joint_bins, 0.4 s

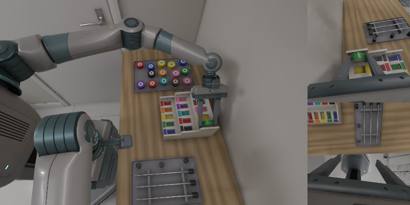R joints 98 17 -79 119 -77 98 -76, 442 -5 1061, 0 0 -100, 0 -100 0, 128. L joints 83 36 -90 58 125 -65 -69, 791 206 923, 11 -64 -76, -98 -17 0, 55. Torso joints 689. Base. Camera 600 -58 1556, -8 47 -88, 99 11 -3

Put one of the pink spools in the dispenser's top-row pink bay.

128 128 128 128 128 128 128 255 144 133 119 141 112 122 121 110 129 128 128 128
